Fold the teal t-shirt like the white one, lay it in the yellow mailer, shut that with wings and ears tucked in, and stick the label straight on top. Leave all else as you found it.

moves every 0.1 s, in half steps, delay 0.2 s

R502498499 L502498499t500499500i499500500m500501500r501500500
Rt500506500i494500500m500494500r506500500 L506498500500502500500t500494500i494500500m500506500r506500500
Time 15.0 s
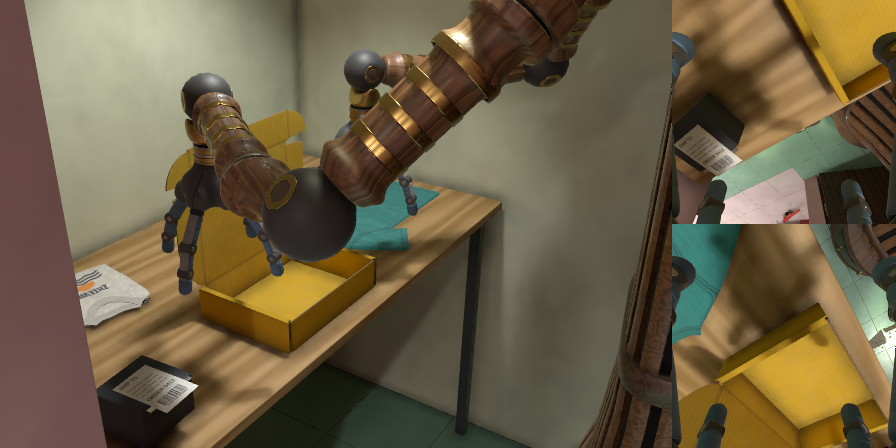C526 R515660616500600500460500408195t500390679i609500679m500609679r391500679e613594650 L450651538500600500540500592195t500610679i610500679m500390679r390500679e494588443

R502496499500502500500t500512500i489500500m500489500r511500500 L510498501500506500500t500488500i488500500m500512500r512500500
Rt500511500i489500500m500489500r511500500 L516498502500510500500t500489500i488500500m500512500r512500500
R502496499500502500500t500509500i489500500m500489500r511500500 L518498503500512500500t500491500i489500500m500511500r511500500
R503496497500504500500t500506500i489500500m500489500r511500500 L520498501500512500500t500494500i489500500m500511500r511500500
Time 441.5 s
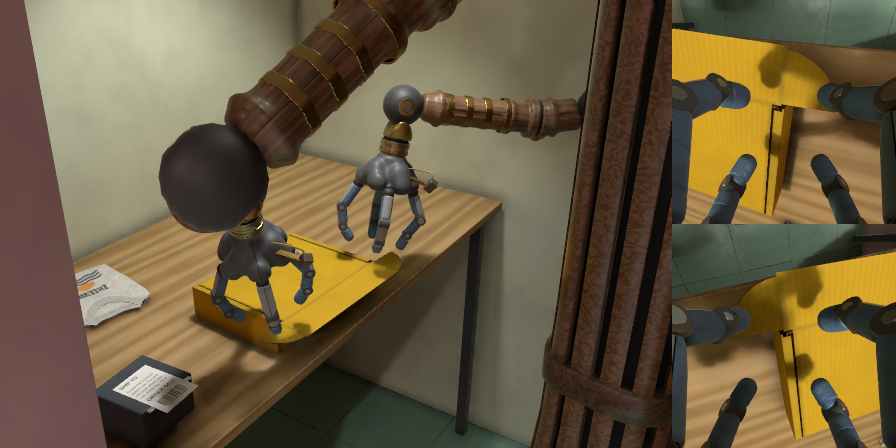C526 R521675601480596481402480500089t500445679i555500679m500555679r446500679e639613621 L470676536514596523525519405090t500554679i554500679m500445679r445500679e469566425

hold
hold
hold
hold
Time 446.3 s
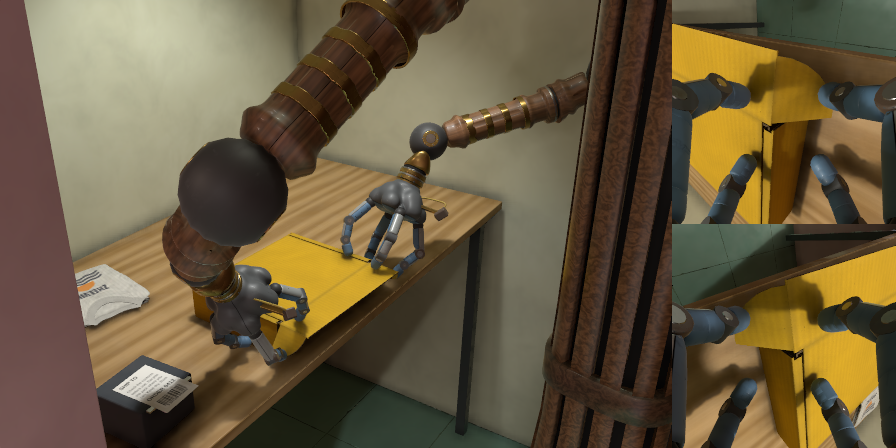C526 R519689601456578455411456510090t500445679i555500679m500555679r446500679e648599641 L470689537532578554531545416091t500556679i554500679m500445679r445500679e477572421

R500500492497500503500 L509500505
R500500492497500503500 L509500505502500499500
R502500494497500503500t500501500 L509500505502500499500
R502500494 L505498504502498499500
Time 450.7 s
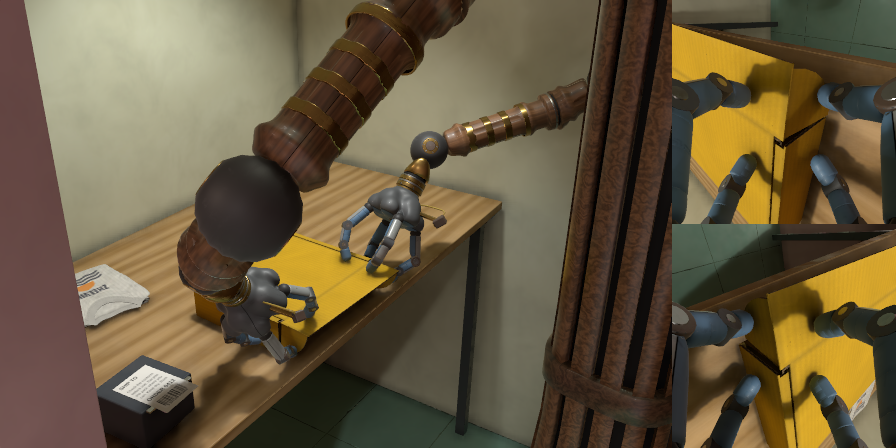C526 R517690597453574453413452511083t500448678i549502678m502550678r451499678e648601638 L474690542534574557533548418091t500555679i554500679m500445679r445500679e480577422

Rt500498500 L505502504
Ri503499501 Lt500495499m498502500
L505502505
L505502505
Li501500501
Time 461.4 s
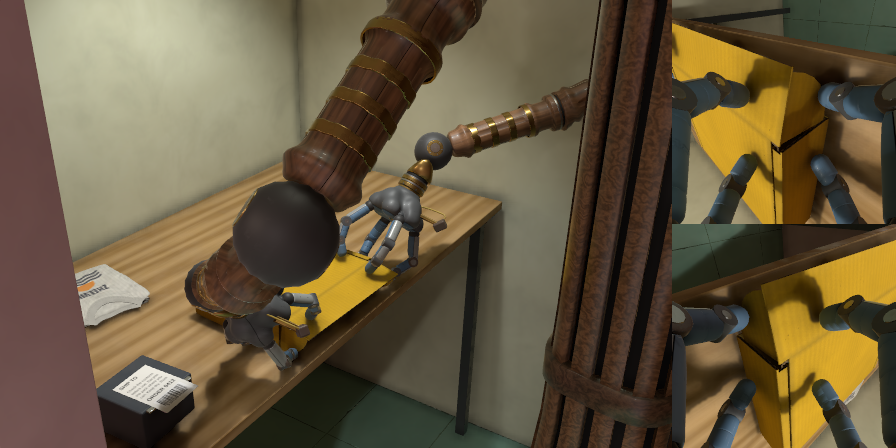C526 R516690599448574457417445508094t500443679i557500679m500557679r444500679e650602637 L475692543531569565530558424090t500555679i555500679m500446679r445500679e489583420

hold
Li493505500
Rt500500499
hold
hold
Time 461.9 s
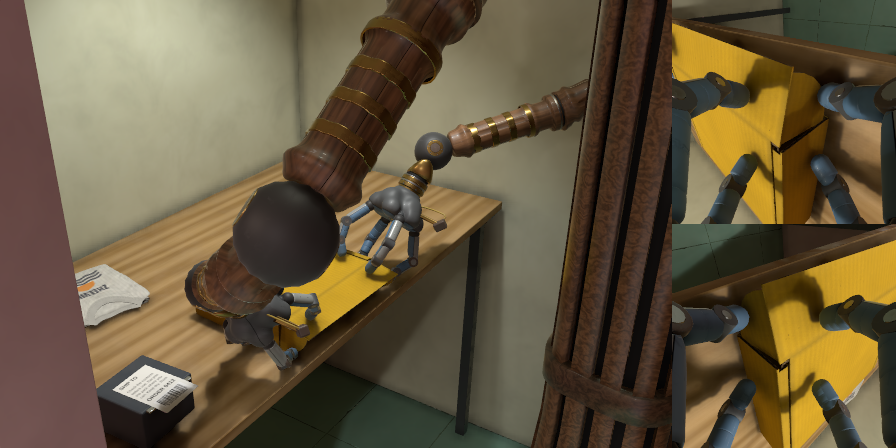C526 R516690599448574457417445508094t500443679i557500679m500557679r444500679e650602637 L475692543531569565530558424090t500555679i555500679m500446679r445500679e489583420

R502500501502500501500
R502502501 L502506501498500508500m499500500
R502502499502500499500 L502506501495500509500
R502502499504498499500t500500501 L502506501495498509500
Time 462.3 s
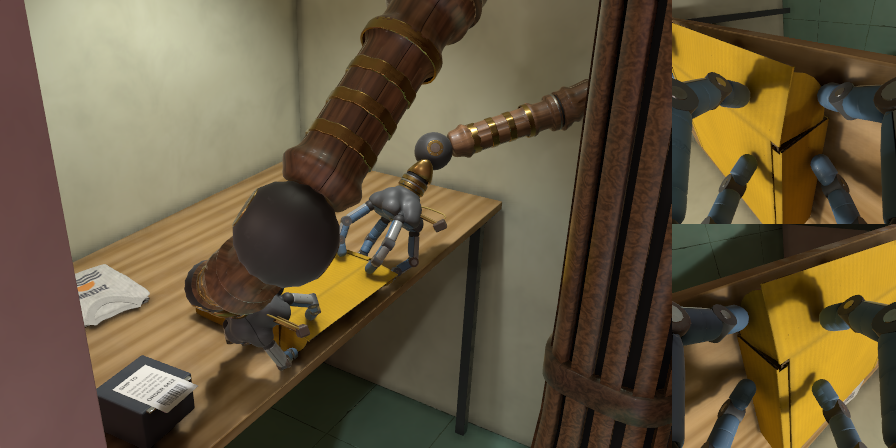C526 R516690599448574458417445508094t500443678i557500679m500557679r444500679e650602637 L475692543531569565530558424090t500555679i555500679m500446679r445500679e489583420

R502502501506498500500 L502506501495498509500i493506499
R502502501506498500500 L500506500495500511500
R502502501507498498500 L500508500494500513500e474482505
R502502501507498498500 L500508500492500512500m499500500e474480505
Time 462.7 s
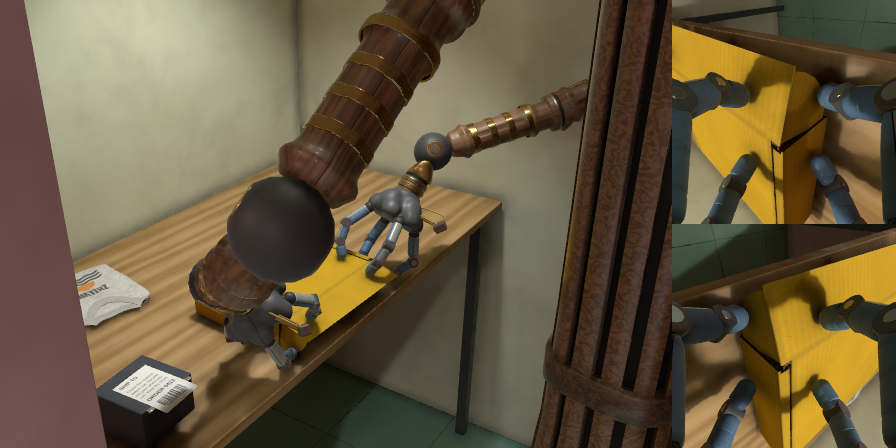C526 R516691599449576460416446505094t500443679i557500679m500557679r444500679e650602637 L475691543528572564527558423090t500554679i555500679m500445679r445500679e487580419

R502502501507496498500 L500508500492500512500e478484506
R502502501507496498500 L500508500494502513500i492506498e478486506
R502502501508496500500 L500506500494504513500e477486508
R502502501510494501500 L499506498492504514500i492507498
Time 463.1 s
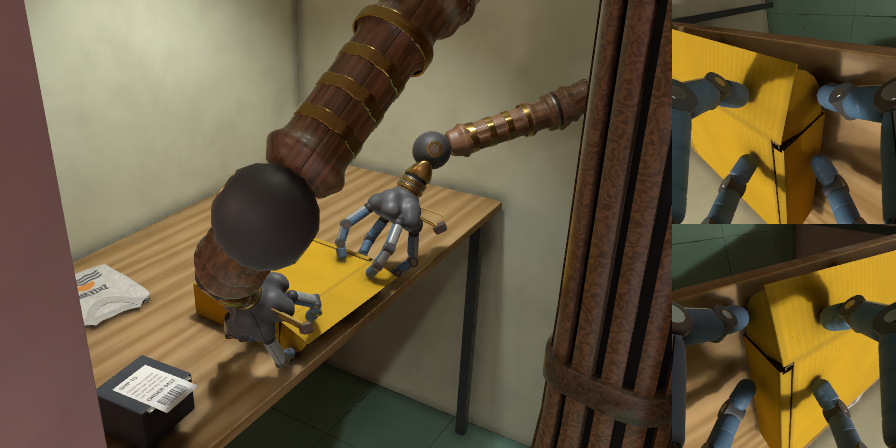C526 R516691599451579462415447500094t500443679i557501679m500557679r444500679e648601638 L474691543524575561523557421090t500554679i555499679m500445679r445500679e483577420

R501502502513492499500i499498500 L497506497491504516500i492508499
R501502504515492500500 L497506497491506516500
R501502504515492500500i498497500 L495504496491508516500m501501501
R501502504515492500500i497497500m501499501 L495504496491506516500i491508499
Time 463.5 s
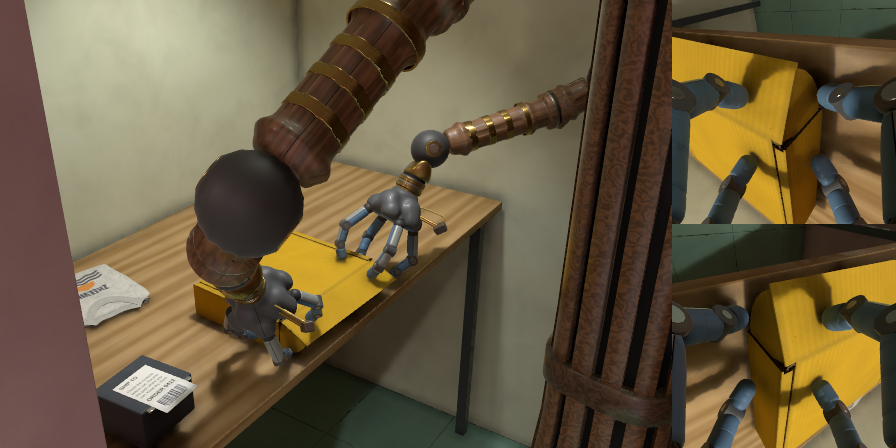C526 R516691600452581465416447494095t500443679i558502679m499558679r444500679e648601639 L474691543521579558517556419090t500554679i555498679m499445679r445500679e480574421

R501502504513494499500 L497504497492504514500
R503502503508496500500i496497500 L497504497493504511500m501502500
R503502503506496500500i495497500 L497506497495504509500
Rm501498500 Li491505498
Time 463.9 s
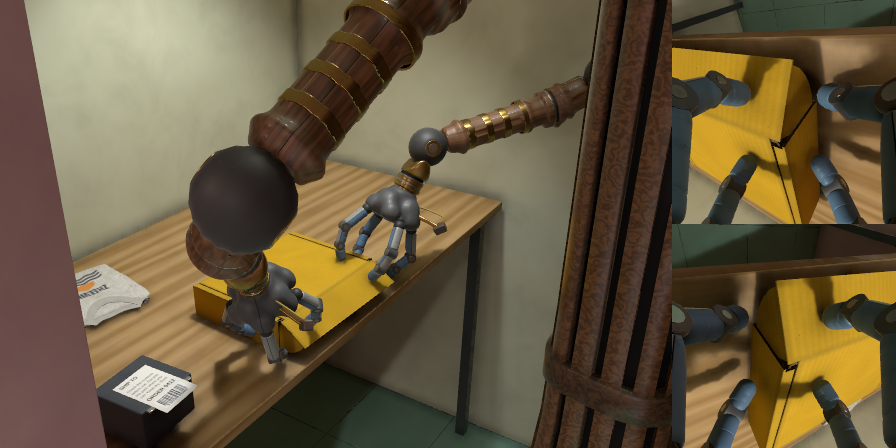C526 R516691601453584471416448484095t500443679i559501679m500557679r444500679e646600640 L473691543515583553509553416091t500554679i555502679m499444680r445500679e479574421

Ri494497499 L499506498i490504498m502503499
hold
Rm501497499 Li490503498
Ri494498499 Li491502498m501504499
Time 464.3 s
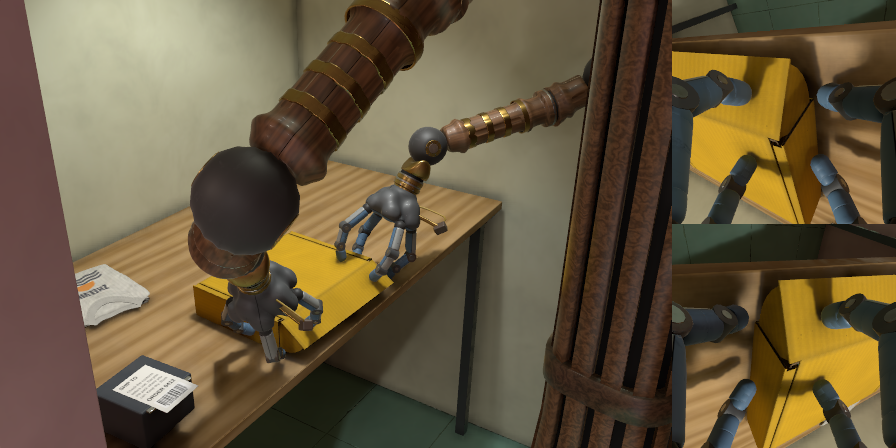C526 R516691601454584471417448482095t500443679i559500679m500558680r444500679e646600640 L473691543515584553507552415091t500554679i555503679m500444679r445500679e479574421

R501504502504498499500 L499506498496502505500
R501504502508498500500i494498499m501497499 L497504497496504507500i491501498
R501502504510496501500 L496504499497506512500
R500502506514494502500i493498499 L494504498498508516500i491501498
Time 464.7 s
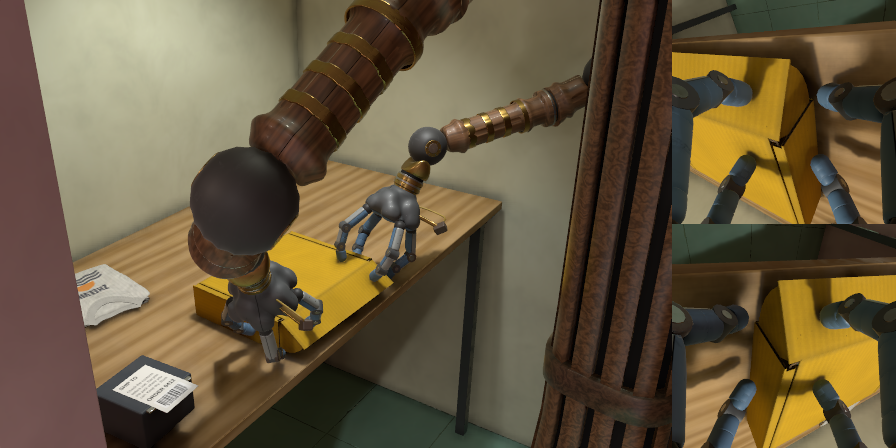C526 R516691601454584472417448480094t500443679i558500679m500557679r444500679e646600640 L473691543514584552505552415091t500554679i555502679m500444679r445500679e479574421

R500504506518492503500 L494504498497508518500i491501498m502504500
R500504506517490505500m500498500 L494504498497510520500i491501498
R500504506517490505500i493498498m500498500 L494504498497510520500
R500502506518492503500i492498498 L494504498497510520500m501504500
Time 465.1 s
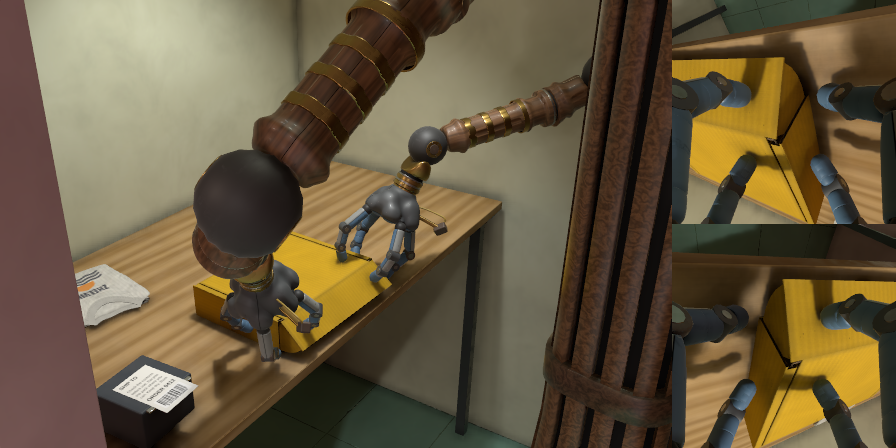C526 R516691602454586478419449472093t500443679i558500679m500556678r444500679e645600640 L472691543509586551495551414090t500554679i554501679m500445679r445500679e481575420

R500502506520494503500 L494504498497508518500
R500504506517492505500i493497499m500498500 L494504498499508518500
R500504506517492507500 L494506498500510521500m502505499
R500504506519494507500 L492506500500510521500
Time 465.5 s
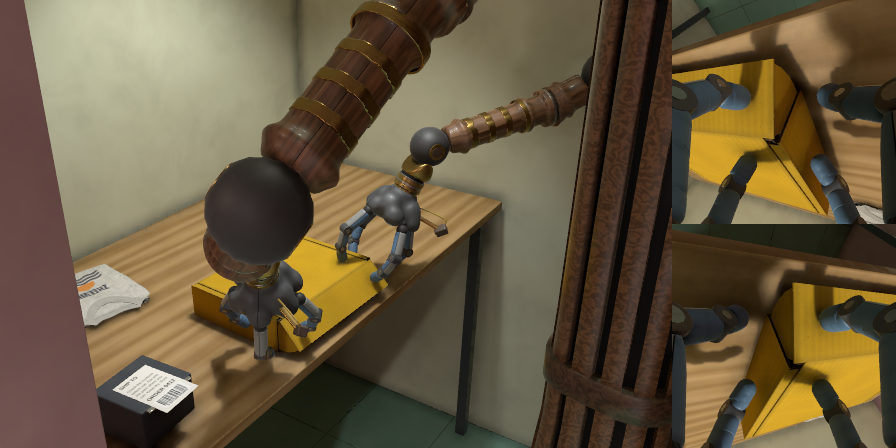C526 R515691603452586485422450461093t500443679i556501678m500556679r444500679e645600640 L471690543502587550483550415090t500554679i554498678m499445679r445500679e484577419

R498504506519494507500i494496500 L492506500499508518500i493505499
R498502506517494507500 L494506498500508516500m503504499
R500504506513496504500i495496500m502498500 L497506497500506515500i494505499e511508499
R501504502510496503500 L499506498499504510500i495504500
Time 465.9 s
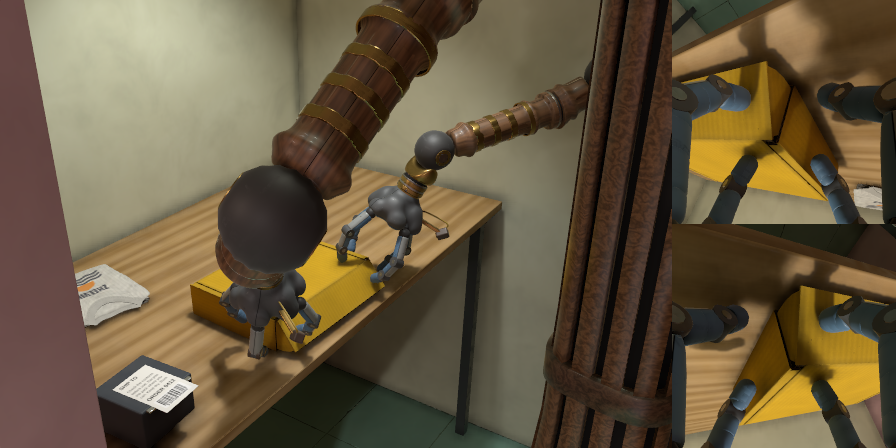C526 R515691604448585491427451452094t500443679i555500678m499557679r444500679e647601639 L469690543496586552472549417090t500554679i553499678m499445679r445500679e487578418

Ri498498500m503498500 L498506499498502508500i496505500m504504500e501506502
hold
Ri499498500 Li497505500m505504500
Rm504498500 Li497505500
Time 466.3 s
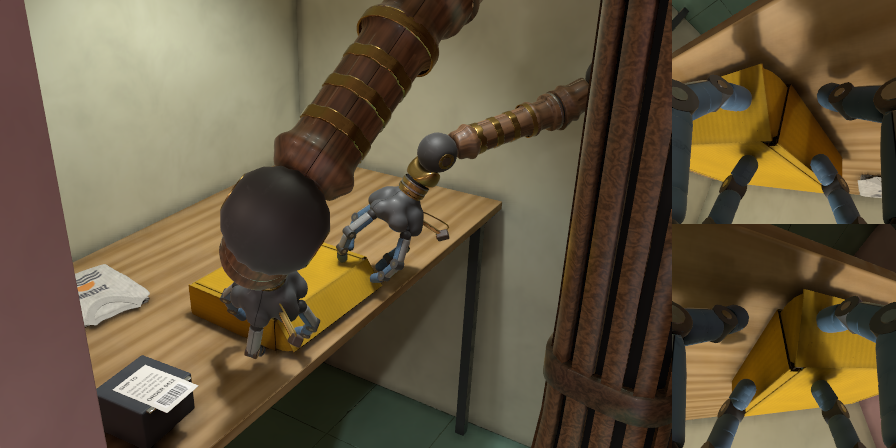C526 R515690604447585494429452448094t500443679i554499678m499557679r444500679e647601639 L469690543493585552468548418089t500554679i552499678m499446679r445500679e486578417

hold
R501506502i500498501 Li498505501m505503500
R501508502
R501510502i500499501
Ri500499500 L499508498i498504500m506503500
R502510501i500499500m504497500 L499504496
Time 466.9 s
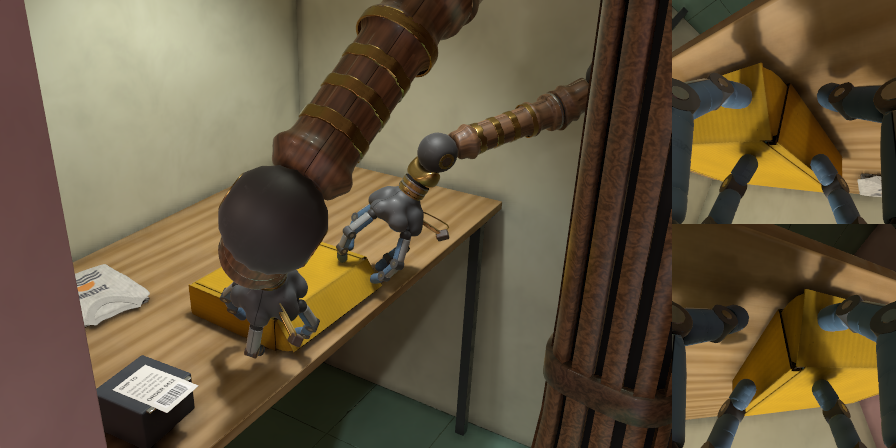C526 R515691604447584494429452448095t500443679i556499679m499557679r444500679e647601639 L469690543493585552468548418089t500554679i554501679m499446679r445500679e486577417

Ri500499500 L501502490i498504499
L504494487m505503499
Rm504496500 L507486483t500502500i502499500m504502499r498500500
Ri500500501 L508480486t500507500i509496500m500494499r493500500
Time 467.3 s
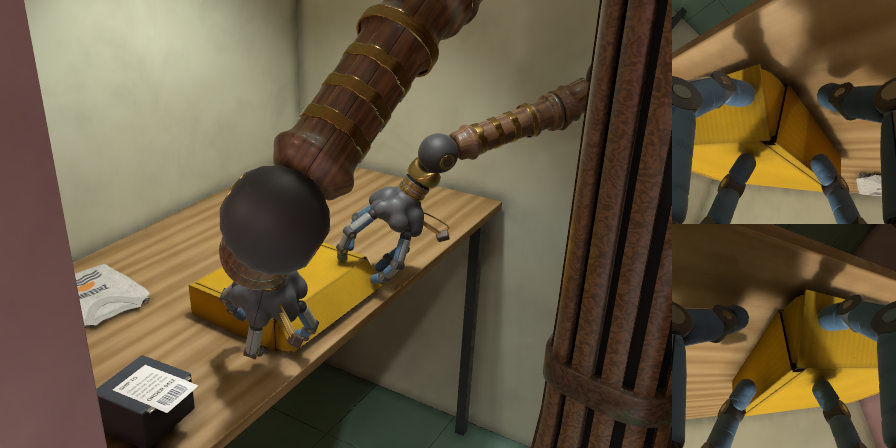C526 R515691605446584494430451448095t500443679i556499679m500558679r444500679e647601639 L469690542492585552468547418090t500554679i552504679m502445680r445500679e487577417

L507478489t500513500i515496500m496486500r487500500e488478490
L503474497498498499500t500513500i515497500m496484500r487500500e471470500
L501468504496496499500m497489500e472476505
Rm504495500 L501462513493494496500e479488509
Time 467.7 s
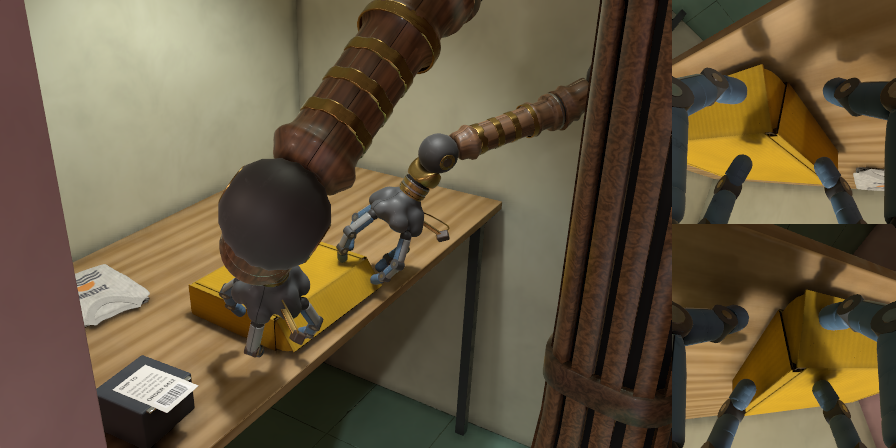C526 R515691605446584494430451448095t500443679i557499679m500558679r444500679e648601639 L470685539491585551468546417110t500566679i564501679m502436679r435500679e485572414

Ri500500499 L500456516489492493500m499498500
L496452522486488492500
Ri500501500m505495500 L497456526484486491500
L498462531484486491500
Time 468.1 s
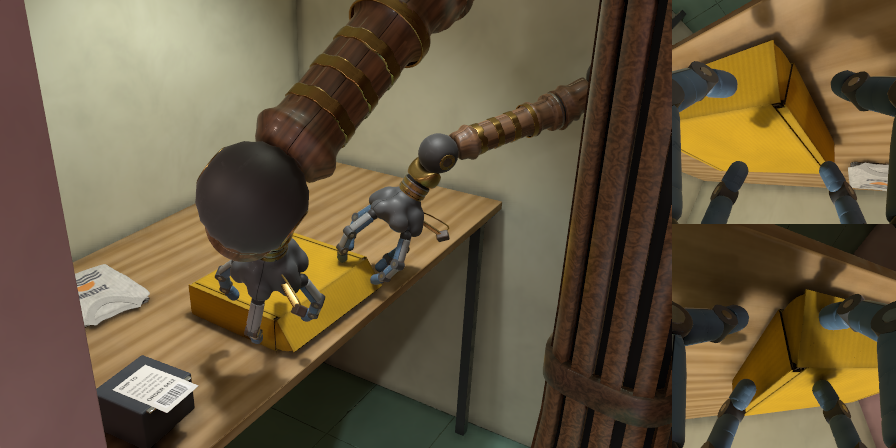C526 R514691605446584494430451448095t500443679i557499679m500558679r444500679e648601639 L469676542492589544475541412119t500569679i569500679m500431679r431500679e480570417

L495466534484486491500
Ri499501500m504494500 L493474542482486491500
L491480554480488490500
L487482569478486488500
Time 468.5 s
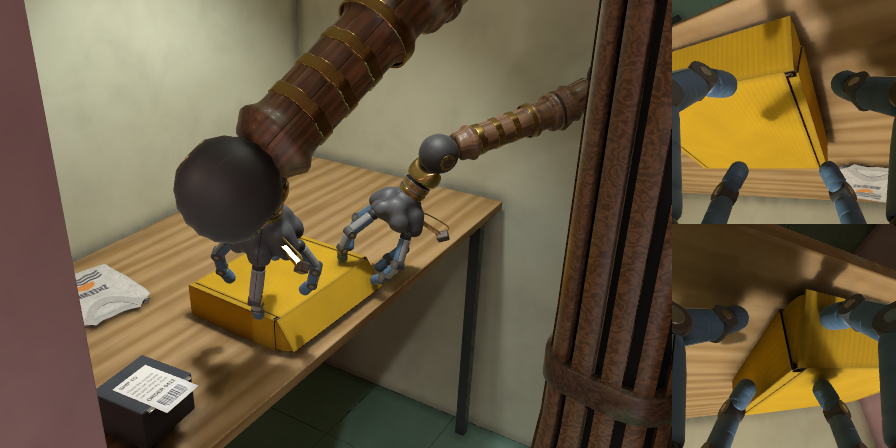C526 R515691605446584494430451448095t500443679i558500679m500558679r444500679e648601639 L468669548494594533486532406119t500570679i569500679m500431679r431500679e475572424

L485484583478486488500
Ri498501500 L485486591478486488500
L485488593478488488500e466526638
L486490589478490488500e477524635
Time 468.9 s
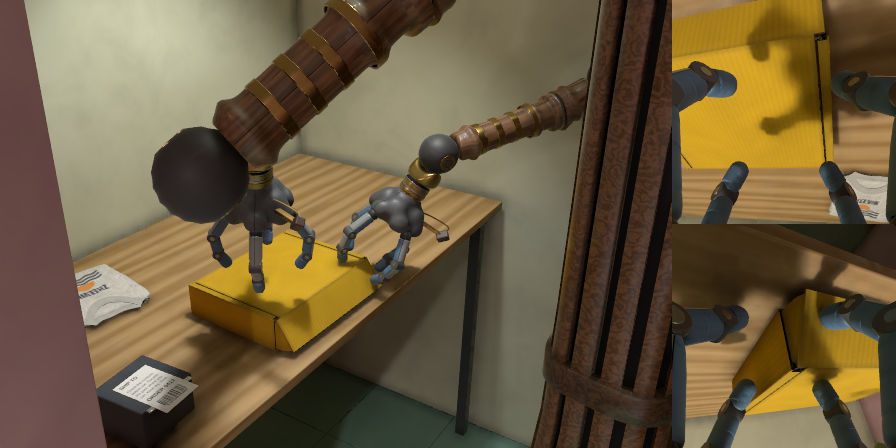C526 R514691605446584494430451448095t500443679i558500679m500557679r444500679e648601639 L465666566502599515500515401119t500570679i569500679m500431679r431500679e461578453

L491494587480490488500e480510633
Ri498501499m505494499 L493500587482492489500e482498634
L495510588482494489500e488492634
Ri497501499m505493499 L497520586484494489500e501498631
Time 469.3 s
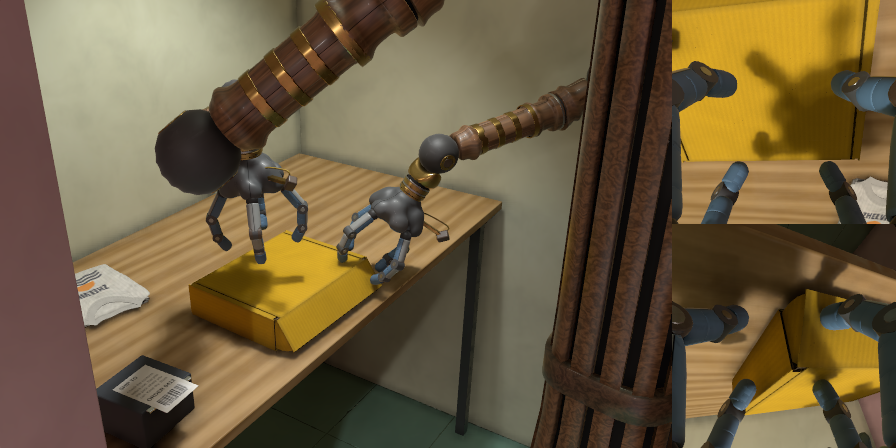C526 R514691605446584494430451448095t500443679i558500679m500558679r444500679e648601639 L463665583510599501508500400119t500570679i569500679m500431679r431500679e458581475

L498526584486496490500e516502629
Ri497501500 L501532579486496492500
L501534573488496492500
L500530560491498493500
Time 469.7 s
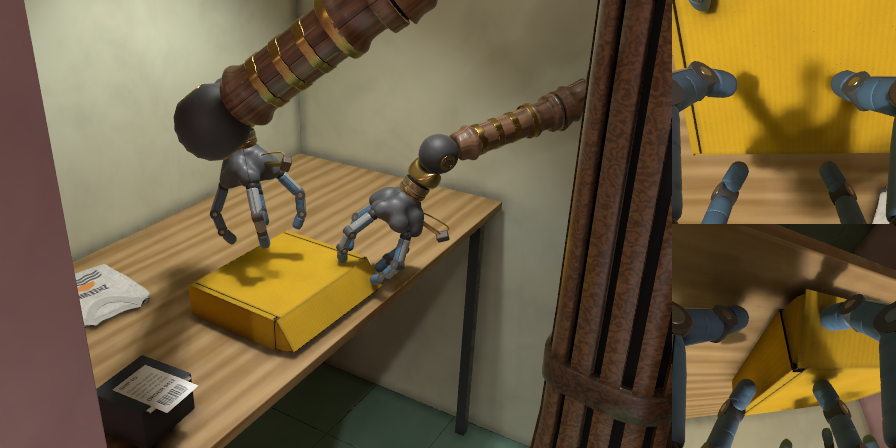C526 R514691605446584494430451448095t500443679i557500679m500558679r444500679e648601638 L463670603521597486511484402119t500570679i569500679m500431679r431500679e459579511

L500522544495498496500
L500512523498498499500
Ri496500500m504492500 L498504506
hold
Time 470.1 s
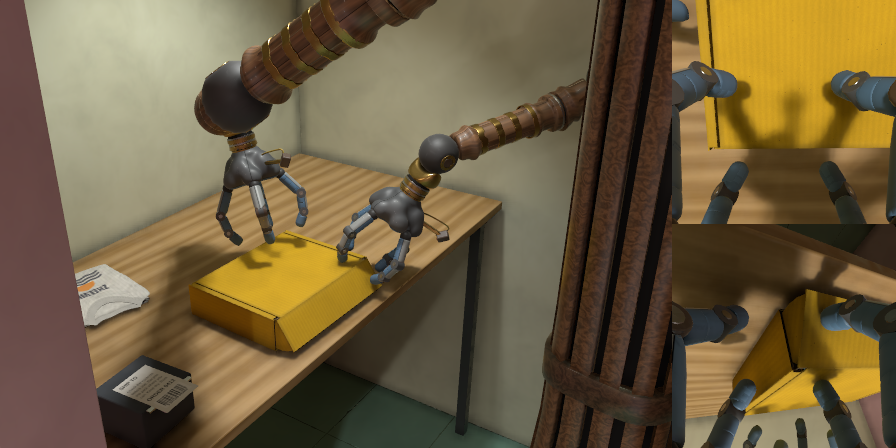C526 R515691605446584494430451448095t500443679i557501679m500558679r444500679e648601638 L463676614525595481512477403119t500570679i569500679m500431679r431500679e465577529

Rm504491499
hold
hold
hold
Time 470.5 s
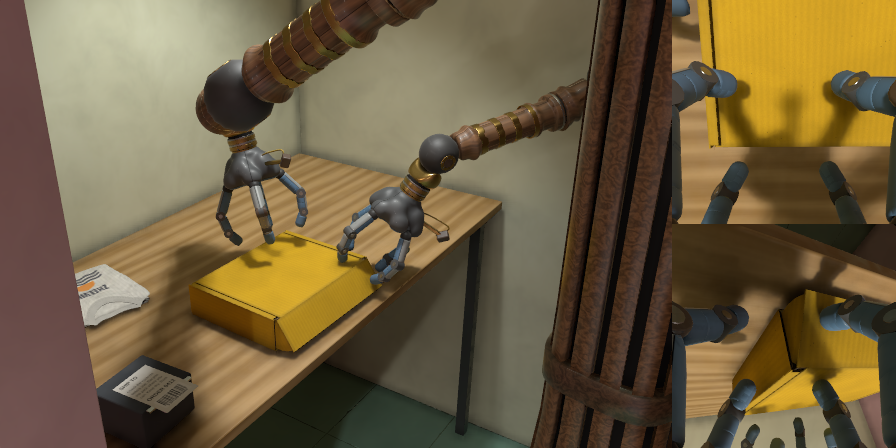C526 R515691604446584494430451448094t500443679i557500679m500557679r444500679e648601638 L463676614525595481512478403119t500570679i569500679m500431679r431500679e464577529

Rm505491499 L499500498
L497500497
hold
hold
hold
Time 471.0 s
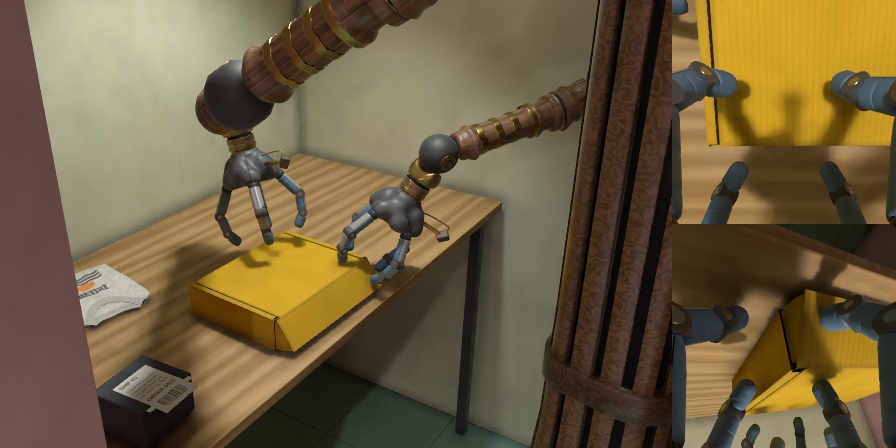C526 R515691604446584494430451448094t500443679i557500679m500557679r444500679e648601638 L462676614525595482512478403119t500570679i569500679m500431679r431500679e464577529

L501504498
L501510498
L503516497
Rm505491498 L501522496
L501524498
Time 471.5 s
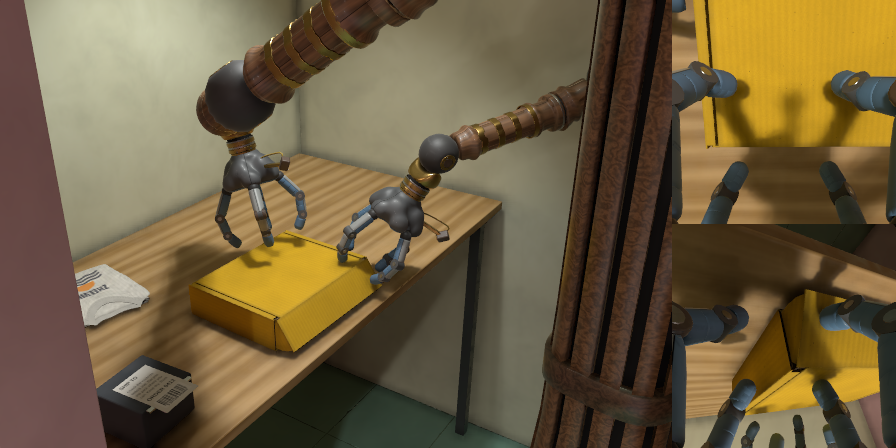C526 R515691604446584494430451448094t500443679i557500679m500557679r444500679e648601638 L463678614525595482512478403119t500570679i569500679m500431679r431500679e465578529

Rm506490498 L501524498
L501522498
L503518497
L505512495
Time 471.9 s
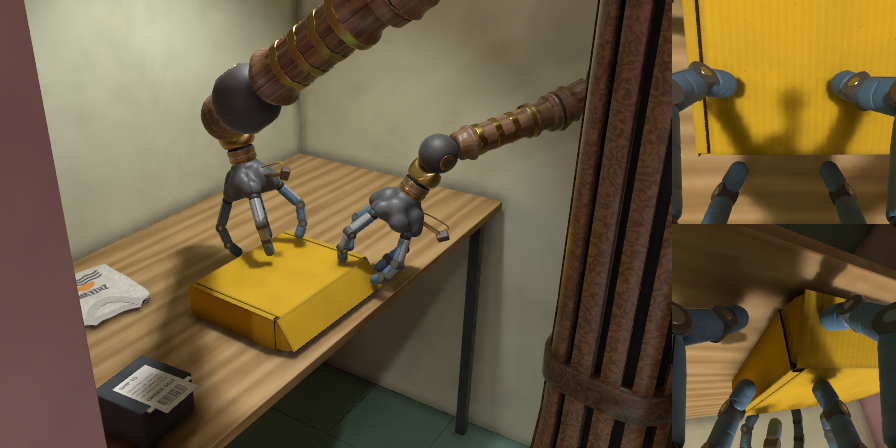C526 R514691604446584494430451448094t500443679i557500679m500557679r444500679e648601638 L462684613525595481512478403119t500570679i569500679m500431679r431500679e468579531

Ri496501499 L505508495
L505506495
L506504493
R502508501506500500500
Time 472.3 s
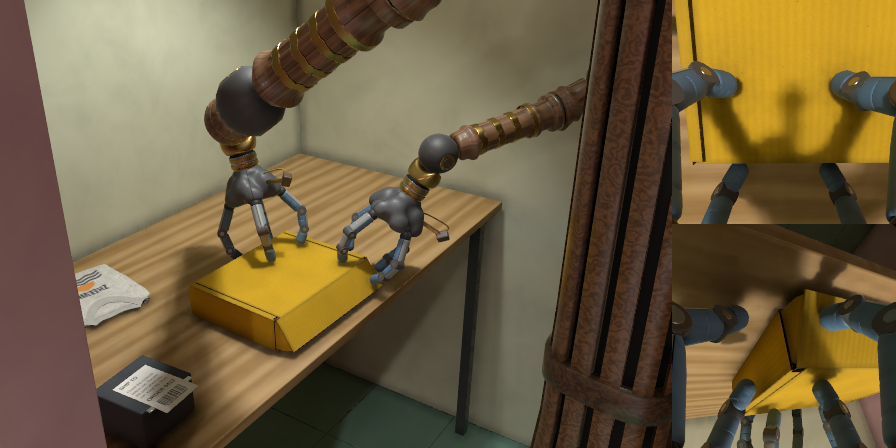C526 R514691604446584494430451448094t500443679i557500679m500557679r444500679e648601638 L463686613525595481512478403119t500570679i569500679m500431679r431500679e469581531

R499508502508500502500 L503498497
R497508503509500505500 L503498497
R495508505511500507500
R494508507512500510500i495500500
